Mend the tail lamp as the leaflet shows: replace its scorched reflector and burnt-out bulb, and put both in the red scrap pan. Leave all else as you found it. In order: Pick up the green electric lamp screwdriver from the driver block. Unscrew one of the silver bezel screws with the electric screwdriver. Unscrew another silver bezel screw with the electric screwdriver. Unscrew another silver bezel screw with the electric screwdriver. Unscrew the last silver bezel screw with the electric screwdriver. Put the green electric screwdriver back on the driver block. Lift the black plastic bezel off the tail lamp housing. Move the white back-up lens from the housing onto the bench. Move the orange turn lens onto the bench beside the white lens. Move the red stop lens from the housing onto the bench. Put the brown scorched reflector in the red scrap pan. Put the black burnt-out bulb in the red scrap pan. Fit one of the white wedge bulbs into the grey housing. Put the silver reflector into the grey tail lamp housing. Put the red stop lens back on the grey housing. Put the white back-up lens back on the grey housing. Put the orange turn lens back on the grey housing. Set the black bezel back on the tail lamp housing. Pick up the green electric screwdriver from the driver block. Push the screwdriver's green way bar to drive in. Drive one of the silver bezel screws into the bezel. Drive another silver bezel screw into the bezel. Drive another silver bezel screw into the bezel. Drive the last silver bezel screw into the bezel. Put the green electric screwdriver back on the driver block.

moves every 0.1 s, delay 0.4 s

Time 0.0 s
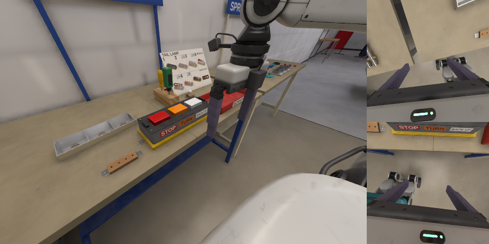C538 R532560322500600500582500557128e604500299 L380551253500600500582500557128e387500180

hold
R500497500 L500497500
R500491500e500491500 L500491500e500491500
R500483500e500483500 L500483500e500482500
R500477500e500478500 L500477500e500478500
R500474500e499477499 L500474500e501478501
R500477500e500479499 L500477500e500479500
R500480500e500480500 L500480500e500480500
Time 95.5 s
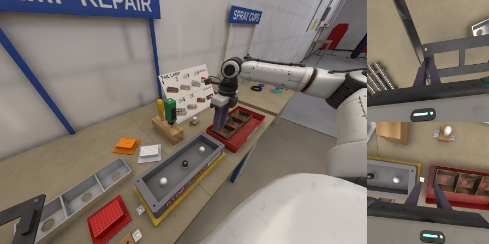C538 R539595360500600501573499568042e602531317 L347581225500600500585500553011e380535161

R465501464
R465502464
R466504465
R468505467e469487511
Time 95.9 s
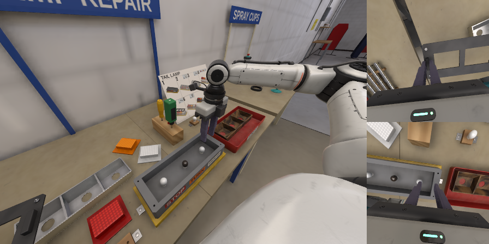C538 R523594343500600501573499568042e596528321 L347581225500600500585500553011e380535161

R474506473
R482508481
R491506491
hold
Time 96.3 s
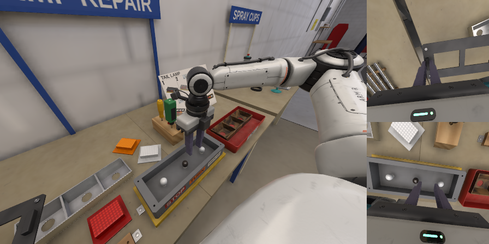C538 R508596328501600501573499568042e584522327 L347581225500600500585500553011e380535161

hold
R500499500
hold
hold
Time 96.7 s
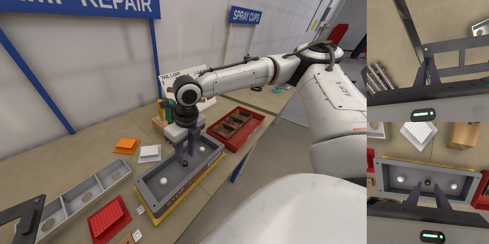C538 R501598321501600501573499568042e575519330 L347581225500600500585500553011e381535161

R500499501
hold
hold
R500500500
hold
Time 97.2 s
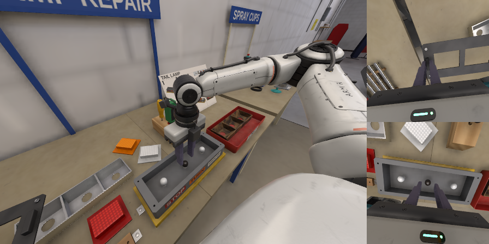C538 R501598321500600500573500568042e575519330 L347581225500600500585500553011e381535161

R500506500
R500517499
R500523499
R500523500
R500517500
R500508500
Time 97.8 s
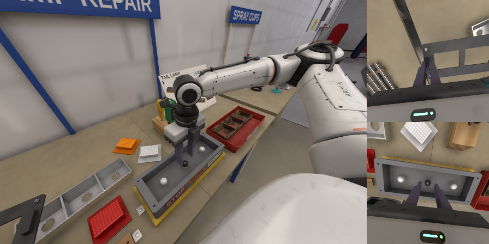C538 R501599321500600500573500568042e575519330 L347581225500600500585500553011e380535161

hold
hold
R500499500500500500472
hold
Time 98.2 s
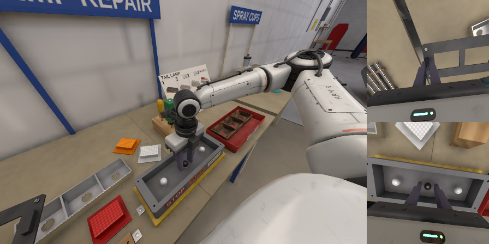C538 R501608321500600500573500568042e574523331 L347581225500600500585500553011e380535161

hold
R500500500
hold
hold
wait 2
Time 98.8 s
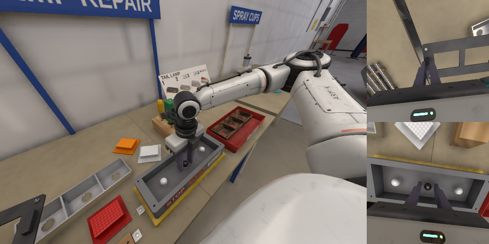C538 R501608321500600500573500568038e574523331 L347581225500600500585500553011e380535161

hold
hold
R501501500
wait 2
R501495500
R501488500e502491497
R500480500e503490497
R500477500e503491497
R501481500
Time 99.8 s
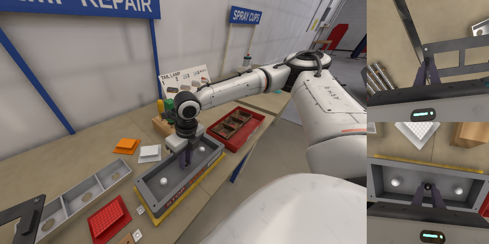C538 R501608321500600500573500568023e574523331 L347581225500600500585500553011e381535161

R500481500
R500480500
R501480503
R508486515
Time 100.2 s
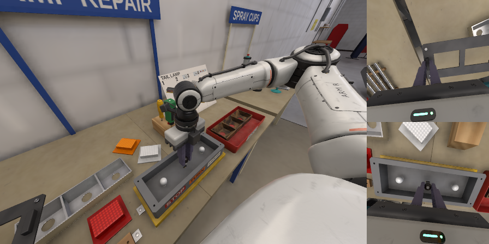C538 R501602321500600500573500568023e575520330 L347581225500600500585500553011e380535162

R517492529
R525496537e525508492
R531497541e527508490
R535497541
